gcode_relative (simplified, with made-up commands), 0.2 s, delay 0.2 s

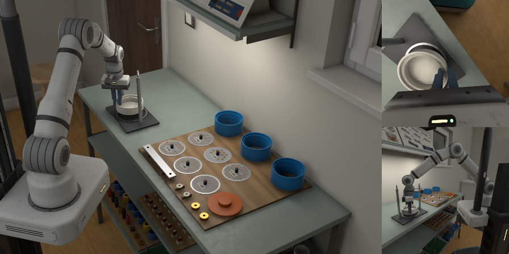R 27 619 69, 0 1 -100, -99 -17 0, 11. Base. Camera 764 -1030 1099, -20 81 -54, 97 25 0

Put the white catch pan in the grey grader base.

G91 G1 X1.6 Y0.3 Z-8.7 A0.0 B0.0 C0.0 S0.0
